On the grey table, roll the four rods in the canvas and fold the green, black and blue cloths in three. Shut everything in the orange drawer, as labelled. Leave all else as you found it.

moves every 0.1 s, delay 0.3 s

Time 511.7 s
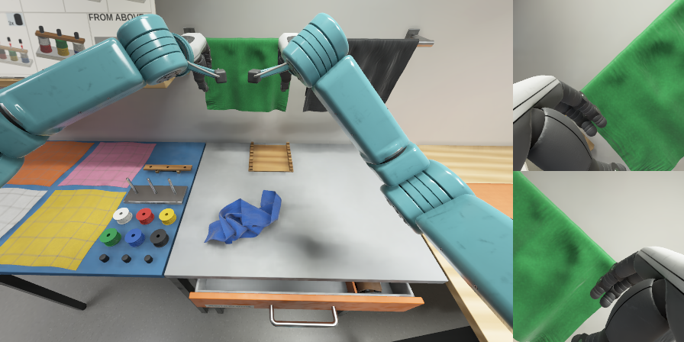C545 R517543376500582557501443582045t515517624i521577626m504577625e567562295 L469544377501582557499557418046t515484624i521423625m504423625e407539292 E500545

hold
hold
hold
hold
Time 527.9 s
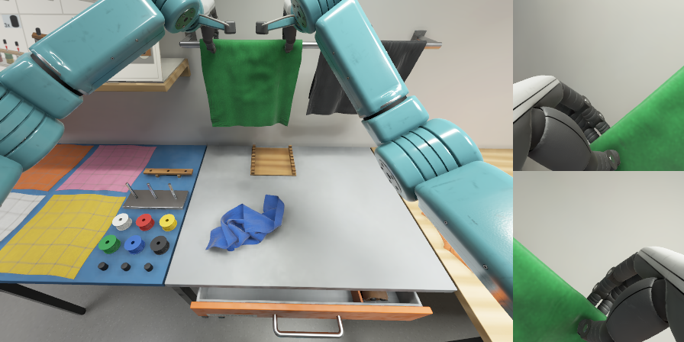C545 R520530395500582557501443582016t516533624i521563625m504564625e559546301 L473530396502582557498557418019t515469624i521436625m504435625e423531299 E500545

Lt500496500i500507500m500502499
Lt500495500i500503499
Lt500493499
Lt501494498i499508497m501505498
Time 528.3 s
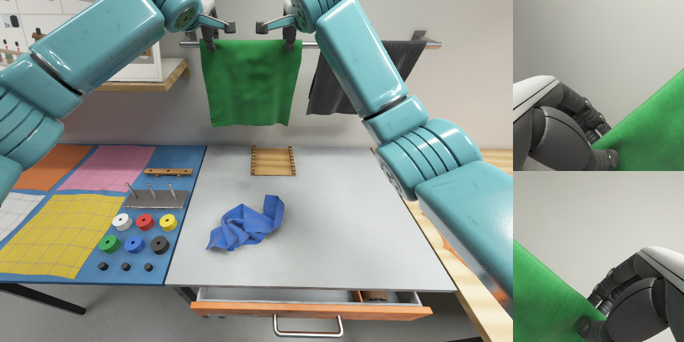C545 R520530395500582557501443582015t516533624i521563625m504563626e559546301 L473530396502582558498558418016t515468625i522438626m504437627e423531299 E500545

Lt501490497i499512497m501507498
Lt501486495i499514496m501509497
hold
hold
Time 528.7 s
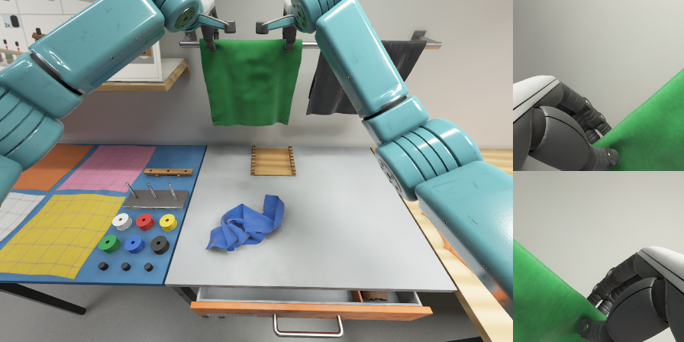C545 R520530395500582558501442582015t516533623i521563625m504563626e559546301 L473530395502582557498557418015t515467625i522437626m504436626e423531299 E500545

Rt501511497i499490497m501494498 L500502500t502484495i499514495m500508497
R500500499t501512497 L500501499t502483494i499515495m500509497
R500499499t501513496i500489497
R500499499m500493498 L500500499
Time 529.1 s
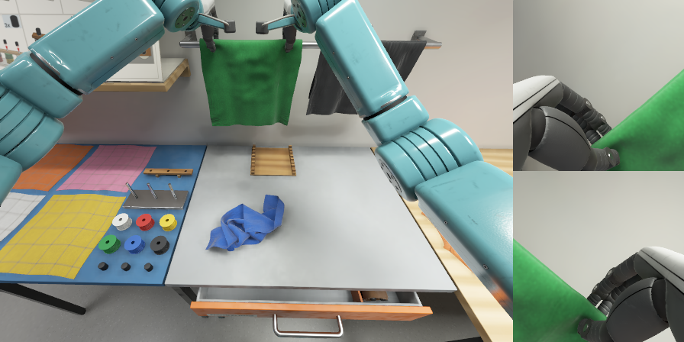C545 R520530395500582558501442582015t516533623i521563625m504563626e559546301 L473529396502582558498558418014t515467625i522438626m504437626e423531299 E500545

R500499498t501513496 L500500498
R500499498 L500500498t502483494i498515495
R500500499t501509497i499492497 L500500499
Rt500501500i499497499m500498499 L500503501t501492497m500504498
R501502502 Lt501493498
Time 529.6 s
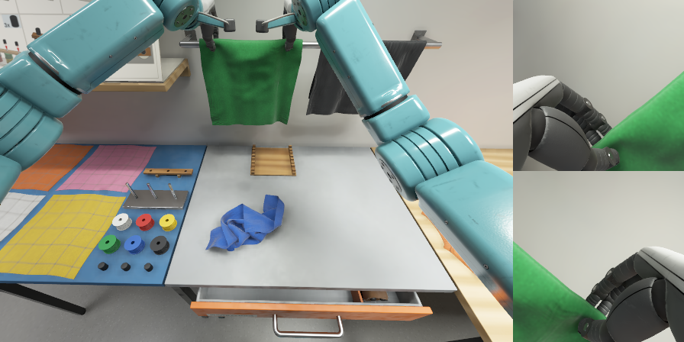C545 R520529394500582558501442582012t516535623i522561625m504562626e559546301 L473529395502582557498558418013t515466624i522439626m504438626e423531299 E500545

R501502501t500502500i500497500m500498500 L500503501t501492498
R501501501t500504499i500496499 L500502500
R500501500t500505499i500495499m500497500
R500501500t500507498i500494498m500496499 L499501500t502492497i500511496m500504499
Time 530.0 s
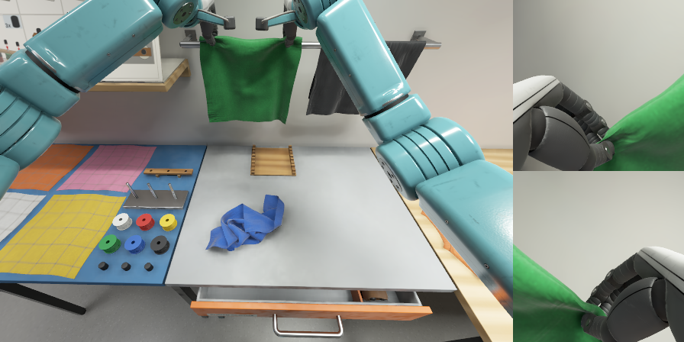C545 R520528394500582558501442582003t516540622i521557624m504559624e559546301 L473528395502582558498558418000t515458622i521444625m504443624e423530299 E500545

R500500500t501508498
R500500500t501509497i499493498m500495499 L499500500i499511496
R500500499i499492497m500495498 L500500500t502491497
R500500499t501509496 L500499499
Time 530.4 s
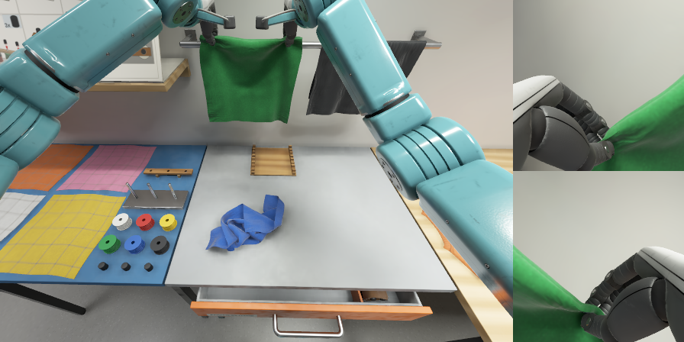C545 R520528393500582558501442582001t516540623i521556624m504558625e559545301 L473528394502582557498557418000t515458622i521444625m504443624e422530299 E500545

R500500499t502510496 Lm500503499
R500499499 L499499499
L499498499i499511496m500503499
R500499499
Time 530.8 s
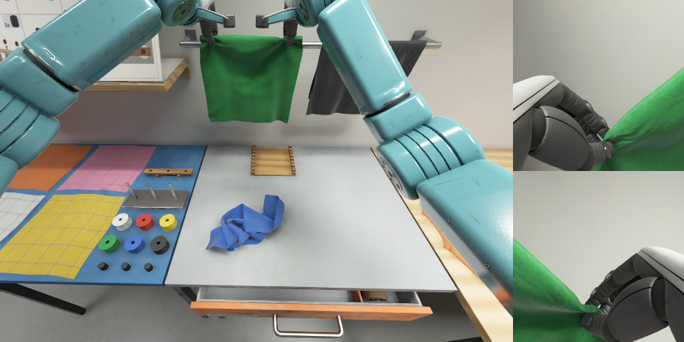C545 R520527393500582558501442582000t515541622i521555624m504556624e559545301 L473527394502582557498557418000t514458622i521444625m504444624e422530299 E500545

R500499499 L500498499
R501498499
L500498499
R500498499 L500498499t502490497
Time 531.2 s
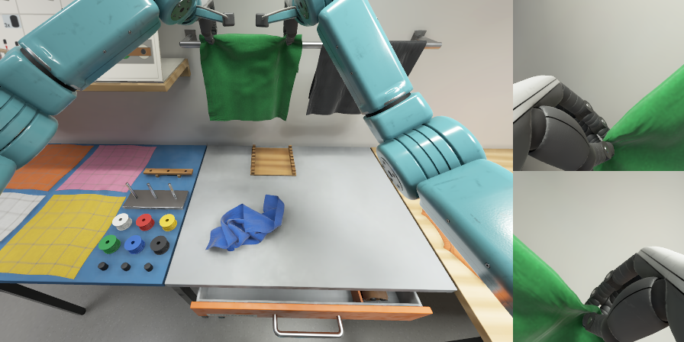C545 R520527392500582557501443582000t515541622i521555624m504554623e559545301 L473527393502582557498557418000t514458622i521445625m504445624e422530299 E500545

R500497498 L500497498
R499497498 L500497498m500503499
R500497498t502509497 L500497498t503489496i500512496
R500497498 L500498498
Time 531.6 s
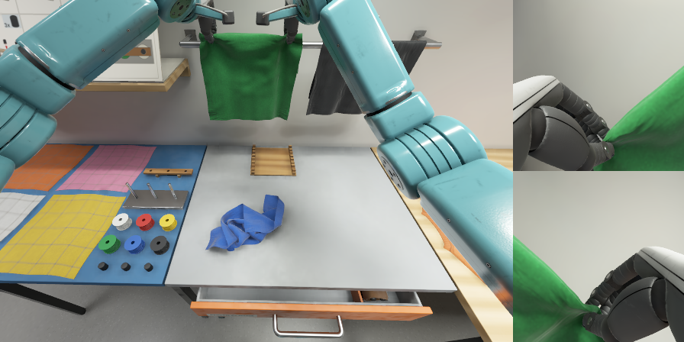C545 R521526392500582557501443582000t515541622i521555624m504554623e559545301 L473526393502582557498557418000t514458623i521445625m504445624e422529299 E500545

R500497498 L500498498
Lm500504499
hold
hold
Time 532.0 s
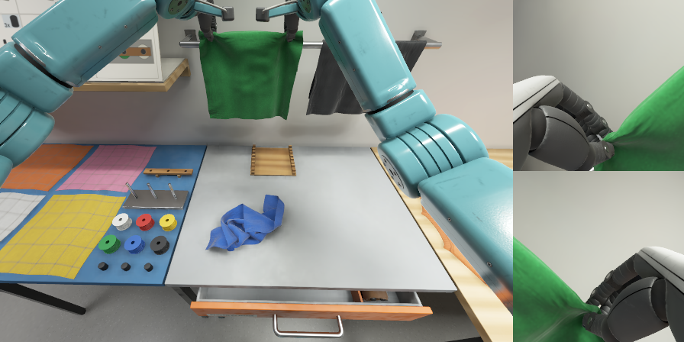C545 R520525391500582557501443582000t515541622i521555624m504554623e559544301 L473525392502582557498557418000t514458623i522446626m504445625e422529299 E500545

R500495497 L500495497501499500500t502488496i498511496m501504498
R500490495501500499500 L499490494
R500487493 L499488493501500500500
R501488493501500500500e504494500 L499488494501500500500i498512495
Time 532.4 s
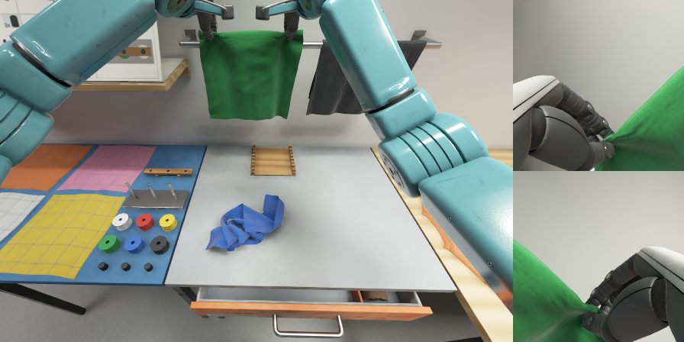C545 R520525391500582557501443582000t515541622i521555624m504554623e559544301 L473524392502582557498557418000t514458623i522446626m504446625e422529299 E500545

R501488494501500500500e504494500 L500488494501500500500
R501488494502500500500e502494501 L500488493502500500500
R500489493 L500489492
R500489491501500500500 L499489492501500500500e495493497
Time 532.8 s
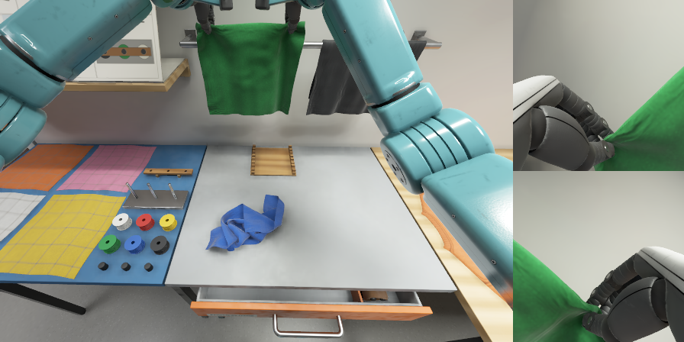C545 R520520388501581558501442581000t515541622i521555624m504554623e560542301 L472520389501581559499559419000t514458623i522446626m504446625e421527298 E500545

R500489490502500500500 L500489490501500500500e495492497
R500489489 L499489489502499500500
R500490488502500500500 L500490488502500500500
R500490487 L500490488502500500500
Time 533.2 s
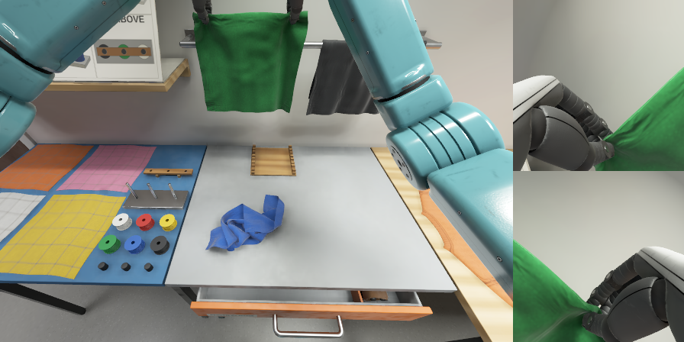C545 R521515385501580560501440580000t515541622i521555624m504554623e561540301 L472515386501580560499560420000t514458623i521446626m504446625e419525297 E500545

R500491487501500500500 L499491487
R500491487502501500500 L500492486501500500500
R500494487e508497500 L500494486501500500500
R500498486500500500500e512495500 L500497486
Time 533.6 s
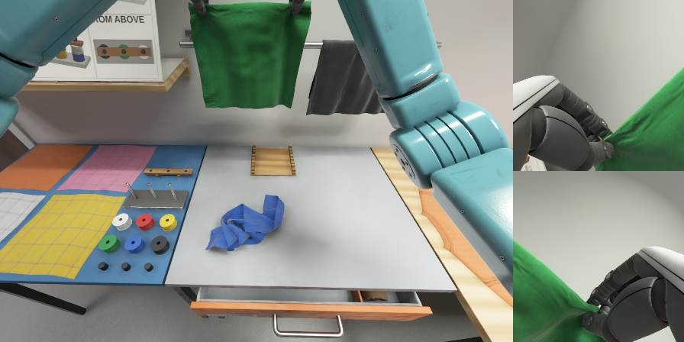C545 R520510380501578562501438578000t515541622i521555624m504554623e562540301 L472510381501578563499563422000t514458623i521446626m504446625e417523296 E500545

R501501484e509497500 L500501485
R500502483498500500500e510497499 L499503483498500500500
R499505483e512496499 L499505483
R500507483498500500500e514496498 L500507483498500500500
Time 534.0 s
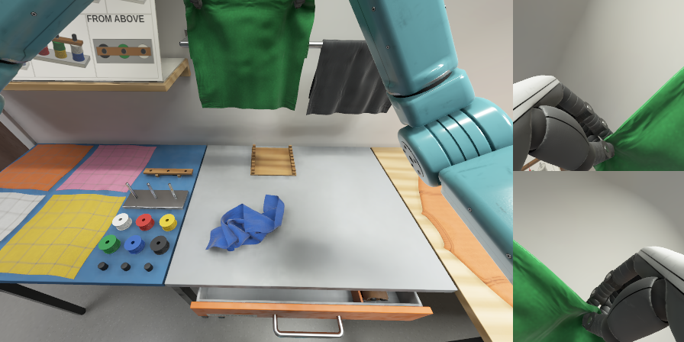C545 R520507374501577564501436577000t515541622i521555624m504554623e565539301 L472507375501577564499564423000t514458623i521446626m504446625e414522295 E500545

R500512484497500500500e514497498 L500512484497500500500
R500515484496500500500e509502499 L500515484496500501500
R500520485494500500500e506508499 L500520486495500501500
R500523486494500500500 L500523486494500500500
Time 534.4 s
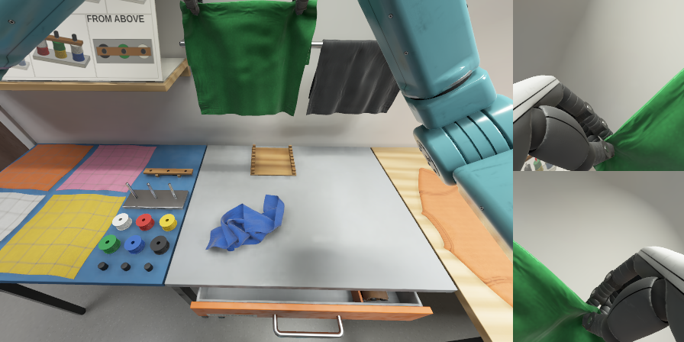C545 R520510367501578562501438578000t515541622i521555624m504554623e570538300 L472510367501578562499562422000t514458623i521446626m504446625e411523294 E500545

R500524486494500500500 L500525486494500500500
R500525486494500500500 L500525486494500500500
R500525487494500500500 L499525486494500500500
R500525487494500500500 L500525486494500500500e493508498
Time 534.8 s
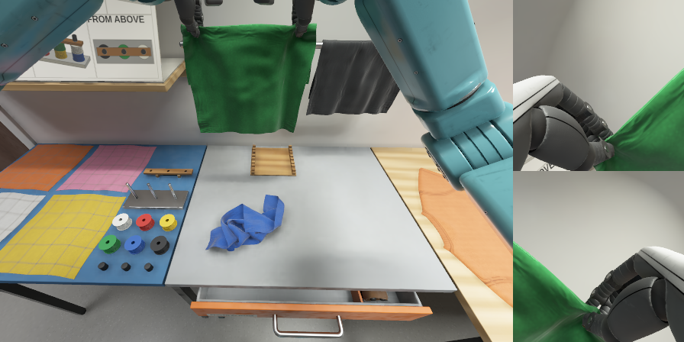C545 R520518360501582557501443582000t515541622i521555624m504554623e573541300 L472518361501582557499557418000t514458623i521446626m504446625e408526294 E500545

R500525487494500500500 L500525487494500500500e494506498
R500525488494500500500 L500525488494500500500
R500525489493500500500 L500525489493500500500
R500525490493500500500 L500525490493500500500
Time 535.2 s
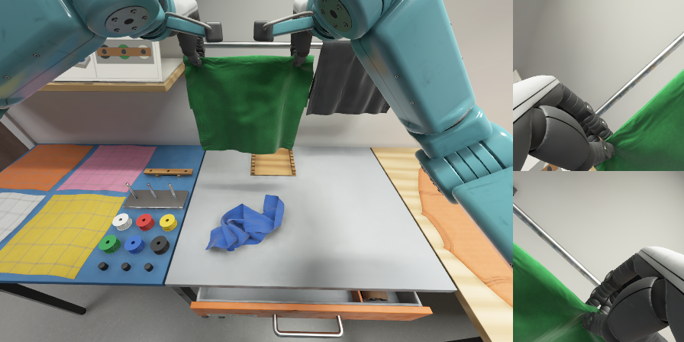C545 R520529354501587550501450587000t515541622i521555624m504553623e574547299 L472529354501586550499550414000t514458623i521446626m504446625e406530293 E500545

R501525490493500500500 L500524491493500500500
R500525491493500500500 L500525491493500500500
R500525491492500500500 L499525491493500500500
R500523491493500500500e503509496 L499524492493500500500
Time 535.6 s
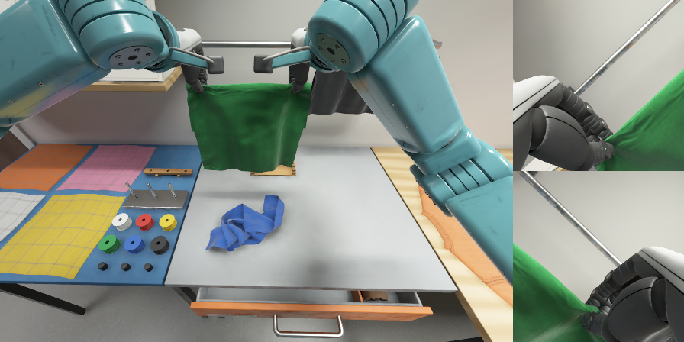C545 R520540348501591542502458591000t515542622i521555624m504553623e575553298 L472540349501591542499542409000t514458623i521446626m504446625e404534293 E500545

R500514495496500500500 L500515495495500501500
hold
R500501500
hold
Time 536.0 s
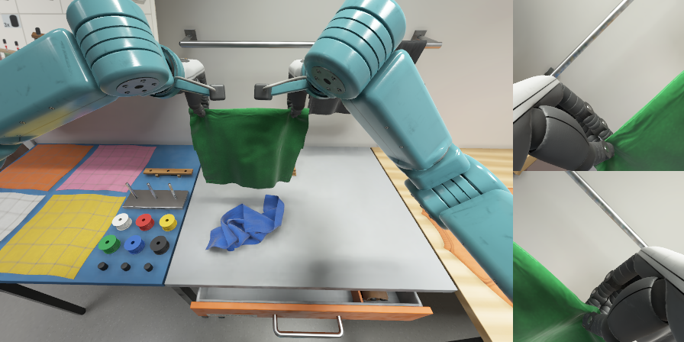C545 R520551344501595532501468595000t515542622i521555624m504553623e576559297 L472551345501595532499532405000t514458623i521446626m504446625e403538292 E500545

hold
hold
hold
L500499500
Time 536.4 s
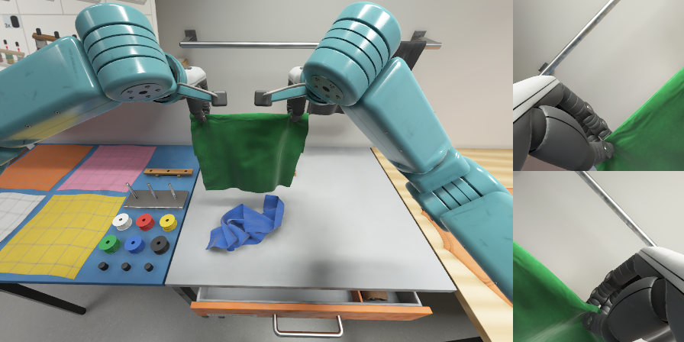C545 R520552344501595531501469595000t515542622i521555624m504553623e576559296 L472553344500595531499531405000t514458623i521446626m504446625e403539292 E500545

hold
hold
hold
hold
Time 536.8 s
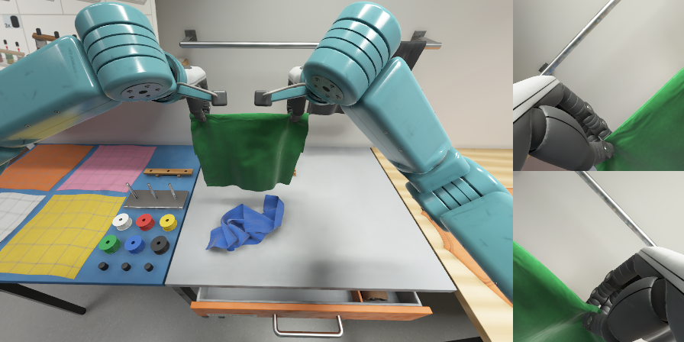C545 R520552344501595531501469595000t515542622i521555624m504553623e576559296 L472552344500595531499531405000t514458623i521446626m504446625e403539292 E500545

hold
hold
hold
hold
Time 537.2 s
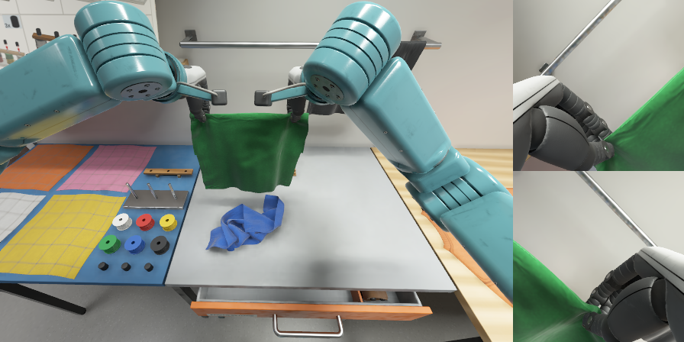C545 R520552344501595531501469595000t515542622i521555624m504553623e576559296 L472552344500595531499531405000t514458623i521446626m504446625e403539292 E500545

hold
hold
hold
hold
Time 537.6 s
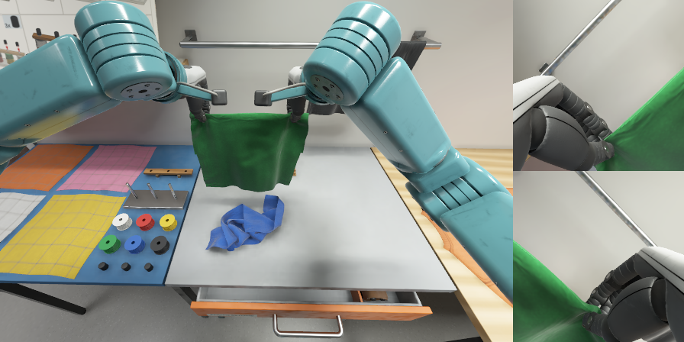C545 R520552344501595531501469595000t515542622i521555624m504553623e576559296 L472552344500595531499531405000t514458623i521446626m504446625e403539292 E500545

hold
hold
hold
hold
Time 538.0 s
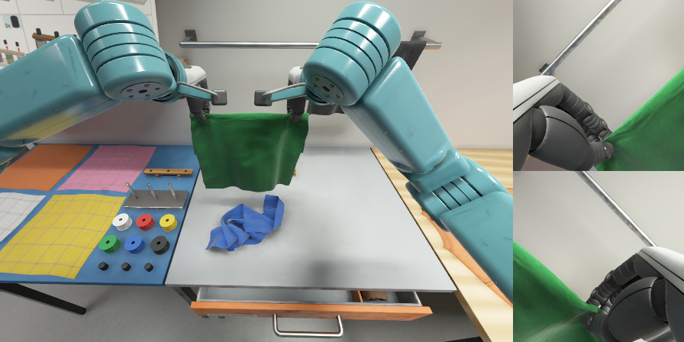C545 R520552344501595531501469595000t515542622i521555624m504553623e576559296 L472552344500595531499531405000t514458623i521446626m504446625e403539292 E500545

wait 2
B499498500
B497490500
B495480500
B492469500
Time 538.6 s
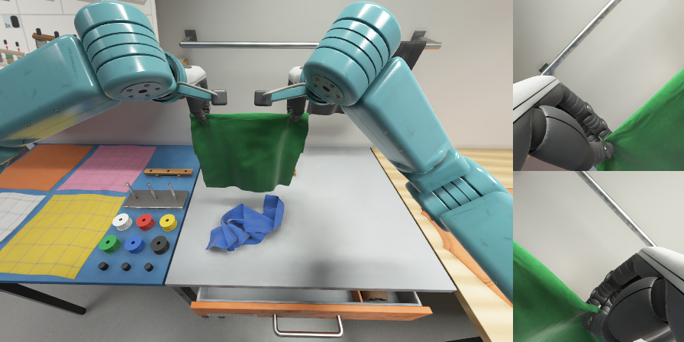C545 R520552344501595531501469595000t515542622i521555624m504553623e576559296 L472552344500595531499531405000t514458623i521446626m504446625e403539292 E500545

B489460499
B487452499
B486446500
B485442500
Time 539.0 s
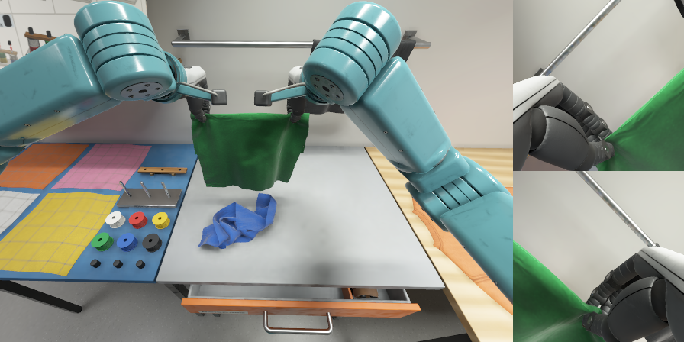C545 R520552344501595531501469595000t515542622i521555624m504553623e576559296 L472552344500595531499531405000t514458623i521446626m504446625e404539292 E500545

B484439499
B483438499
B483439500
L500500500 B484441500
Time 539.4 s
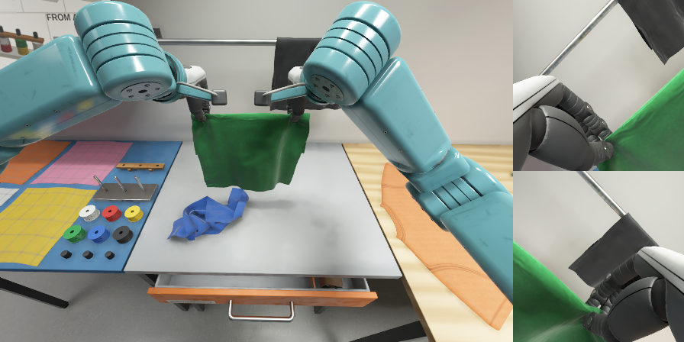C545 R520552344501595531501469595000t515542622i521555624m504553623e576559296 L472552344500595531499531405000t514458623i521446626m504446625e403539292 E500545

B486446500
B488452499
R499500500 B489459499
B491468500
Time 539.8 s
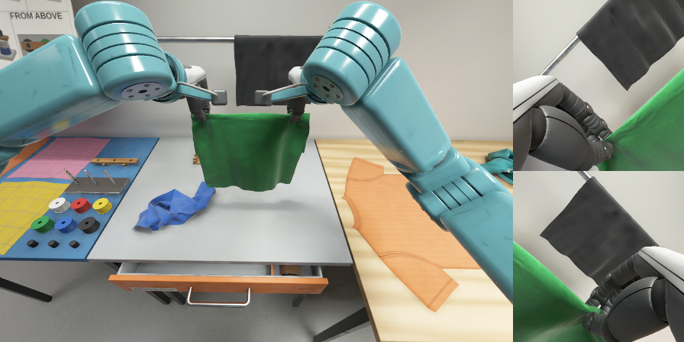C545 R520552344501595531501469595000t515542622i521555624m504553623e576559297 L472552344500595531499531405000t514458623i521446626m504446625e403539292 E500545

B494478500
L498500501500500499500 B497488500
L498501501
hold
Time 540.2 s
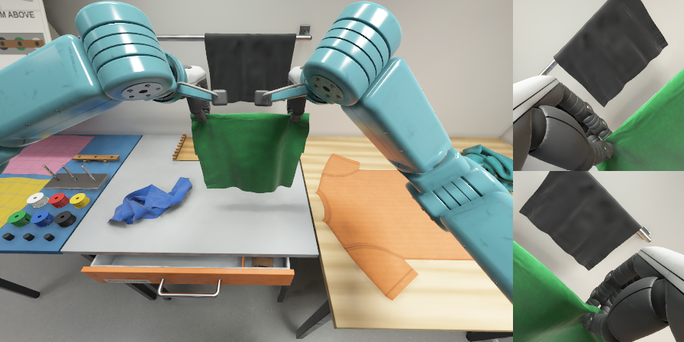C545 R520552344500595531501469595000t515542622i521555624m504553623e576559297 L472552345500595531499531405000t514458623i521446626m504446625e403539293 E500545

hold
hold
hold
R500509499499500500500 L500509499499500500500
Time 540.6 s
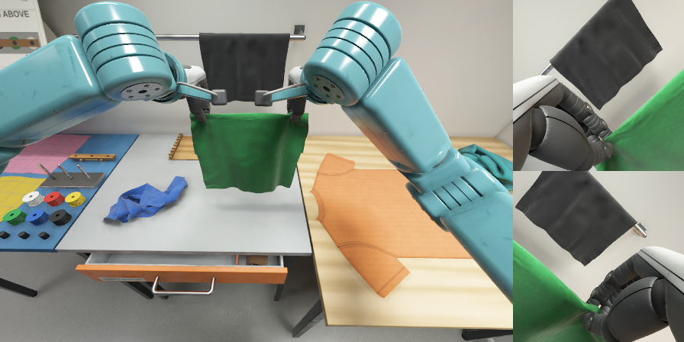C545 R520552344501595531501469595000t515542622i521555624m504553623e576559296 L472552345500595531499531405000t514458623i521446626m504446625e404539292 E500545

R500518499498500500500 L500518499498500500500
R500523499498500500500 L500523499498500500500
R500522499498500500500 L500522498498500500500
R500521499498500500500 L500521497498500500500
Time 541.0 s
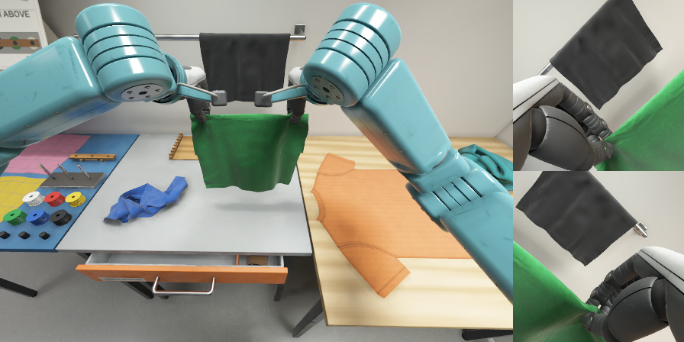C545 R520554343501595530501470595000t515542622i521555624m504553623e576560296 L472554344501595530499530405000t514458623i521446626m504446625e403540292 E500545

R500520498498500500500 L500520497498500500500
R500519496497500500500 L500519496498500500500
R500516495 L499517495498500500500
R500514493498499500500 L499514493497500500500
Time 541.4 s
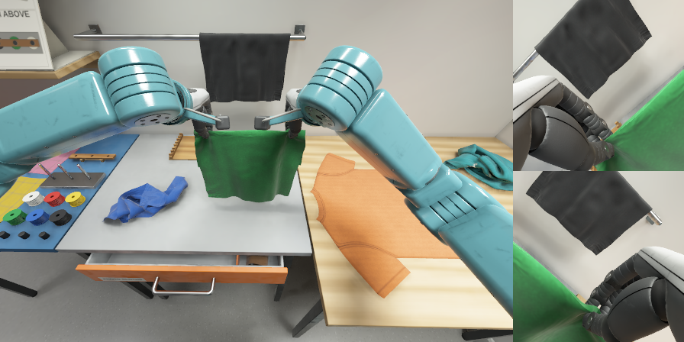C545 R520563343501596527501473596000t515542622i521555624m504553623e578566294 L472563343500596527499527404000t514458623i521446626m504446625e402545291 E500545

R500513492497500500500 L500513491497500500500
R500513491497500500500 L500512491498500500500e498502498
R500511490498500500500 L500511491498500500500
R500511489498500500500 L500510489497500500500
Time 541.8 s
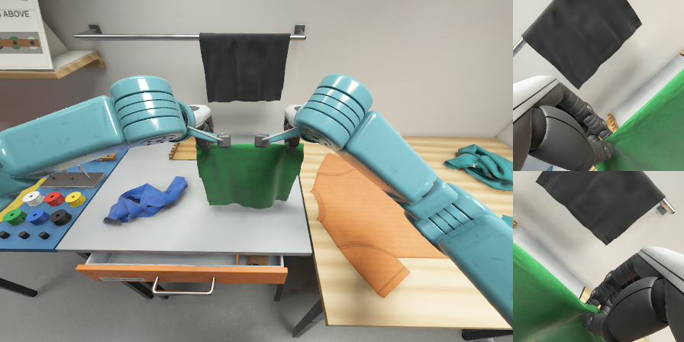C545 R520570341501597524501476597000t515542622i521555624m504553623e579570291 L472571341500597524499524403000t514458623i521446626m504446625e402549290 E500545

R500511489497500500500 L500511489
R500511489 L500511489498500500500
R500510489498500500500 L500510489498500500500
R500510489498500500500 L500510489497500500500
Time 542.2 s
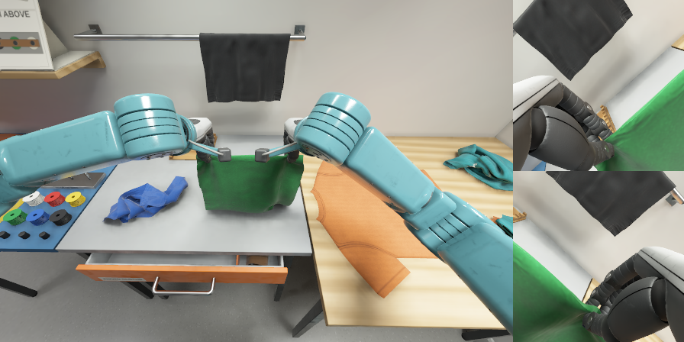C545 R520576336500598521501479598000t515542622i521555624m504553623e580574290 L472576337500598521499521402000t514458623i521446626m504446625e401550290 E500545

R500510489497500500500e503504497 L499510489497500500500
R500510489497500500500 L499510489498500500500
R500510489 L500510488498500501500
R500510488498500500500 L500511488498500501500
